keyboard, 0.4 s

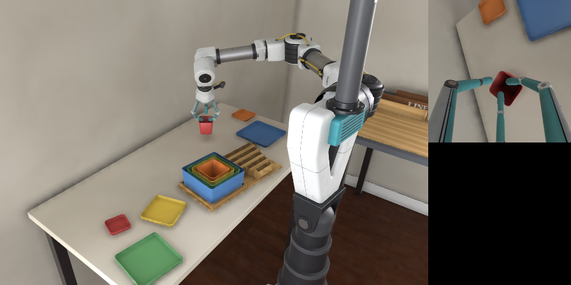R -31 740 1412, 1 89 45, -1 45 -89, 32, tips 0 -24 199, 17 13 199, -17 13 199. Base. Camera 844, 0 53 85, 100 -1 0

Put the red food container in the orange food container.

> z16 index 2 -1 0 middle -3 -1 0
